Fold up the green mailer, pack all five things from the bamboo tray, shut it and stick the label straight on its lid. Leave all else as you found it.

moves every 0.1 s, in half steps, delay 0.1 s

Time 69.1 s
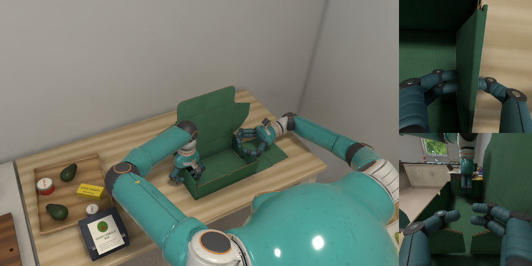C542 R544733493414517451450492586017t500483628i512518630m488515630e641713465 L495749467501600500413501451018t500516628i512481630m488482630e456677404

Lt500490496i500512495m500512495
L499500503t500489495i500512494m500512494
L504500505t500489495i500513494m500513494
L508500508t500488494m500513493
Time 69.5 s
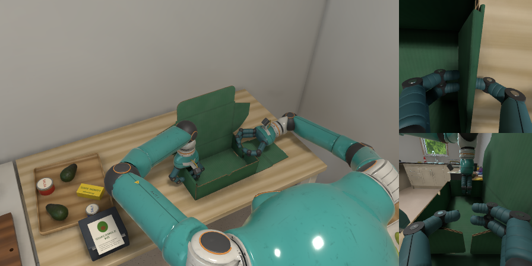C542 R544733493414517451450492586017t500483628i512518630m488515630e641713465 L495749467501600500413501450014t500515628i512484630m488484630e456677404

L510498509t500487493i500513493m500513493
L516498511
L518498512
L516500511t500484492i500513494m500513493
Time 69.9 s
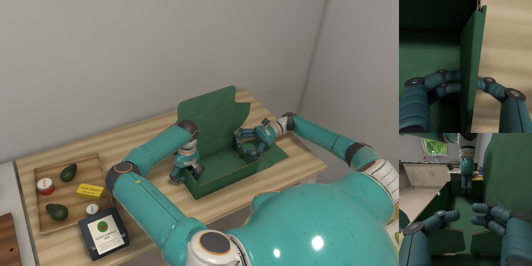C542 R544733493414517451450492586018t500482628i512518630m488516630e640713465 L496748467500600500413500450012t500515629i512486630m488486630e457677405

L512502508
L509504505t500483491i500513493m500514493
Lt500481489i500514492m500514492
L505502502
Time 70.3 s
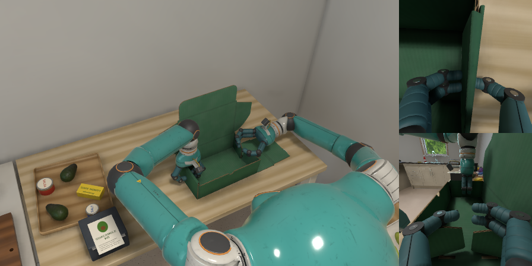C542 R544733493414517451450492586019t500482629i512518630m488517630e640713465 L496749468500600500413500450008t500514629i512488630m488488630e458678406

L503500503t500483490i500514492m500514492
L503500501t500484491
L501500502m500514492
L500500500t500485491i500514491m500514491
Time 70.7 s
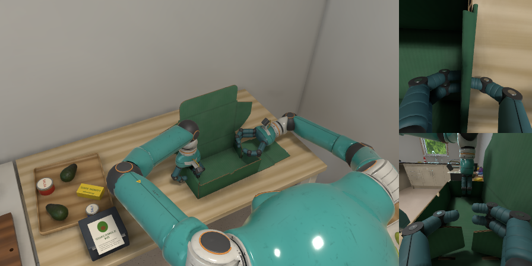C542 R544733493414517451450492586020t500481629i512518630m488518631e641713465 L496749467500600500413500450004t500510628i512489630m488490630e457678405

L498500501
L497502499
L495500498
L492500497
hold
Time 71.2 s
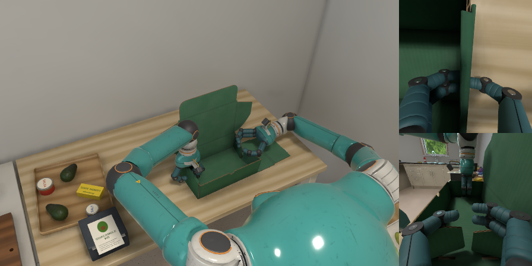C542 R544733493414517451450492586020t500481629i512518630m488518631e641713465 L496749467501600500413501451004t500510628i512489631m488489630e457678405

L490502498
hold
hold
R502508499t500498503i500502502m500502502
R501492497t500489510i500512509m500511508
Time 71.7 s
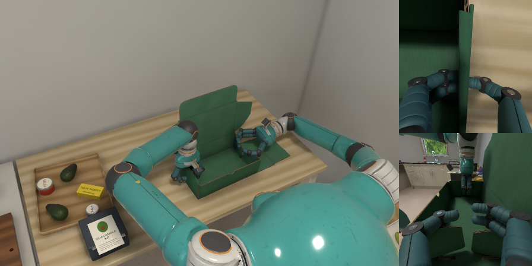C542 R544733493414517451450492586020t500481629i512518630m488518631e641713465 L496749467501600500413501451004t500509628i512488631m488489630e457678405

R496468495t500477515i500525515m500521513
R486448493t500471513i500528513m500525512e506480508
R458452479501498502500m500522508e493484509
R430470463503498501500t500489502i500510502e475498508
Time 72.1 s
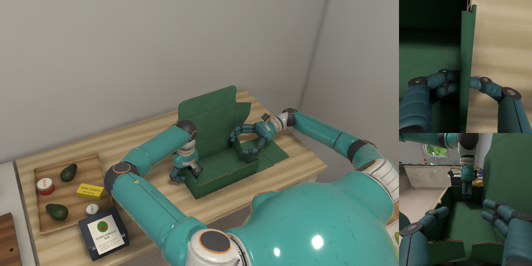C542 R542725492414516451450493586070t500456645i512544646m488541645e642711465 L494748467501600500413501451004t500510628i512489631m488489630e456677404

R411488451503498501500e464512507
R406492449t500499499e455512506
R405502447503500501500m500501500e448514505
R406504449e442514503
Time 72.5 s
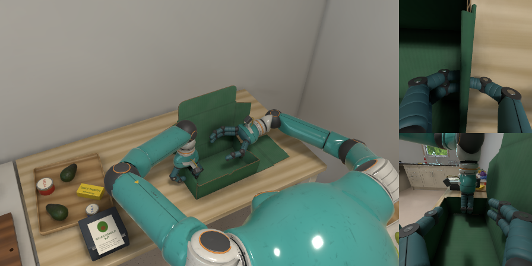C542 R523722482415517450449491585084t500449646i512550647m488550647e635711467 L495749467501600500413501451004t500510628i512489631m488489630e456678404

R409514450503500501500e440516502
R413514455 Lt500487492i500516490m500516490
R427514462502500499500
R446512471
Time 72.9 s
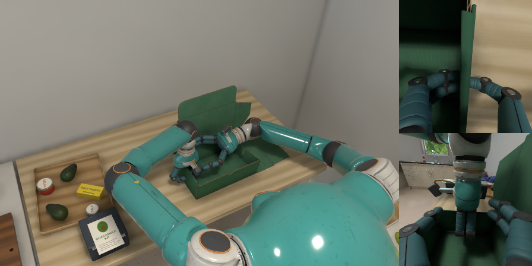C542 R502725471415517450448489585084t500449645i512550647m488550647e619715468 L495749467501600500413501451004t500510629i512489631m488489630e456677404

R471518484
R489526494500500500500
R499530498
R502530499
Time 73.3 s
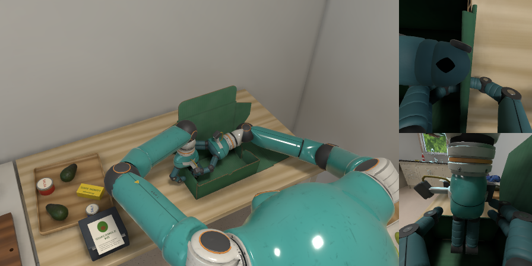C542 R498729469415517450448488585084t500449645i512550647m488550647e616717466 L495749467501600500413501451004t500510629i512489631m488489630e456677404

R503528501
R505532502
R506536504t500499500
R509538505 Lt500490494i500512492m500512492
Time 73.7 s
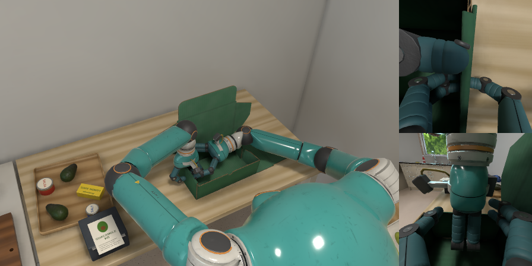C542 R498730469415515450448490585084t500449645i512550647m488551647e615718465 L495749467501600500413501451004t500510629i512489631m488489630e456677404

R509540507 Lt500496499i500504498m500504498
R509542507 Lt500501500i500499500m500499500
R509540507t500498500 Lt500502500i500498500m500498500
R509540507 L500500500t500504500i500497499m500497499
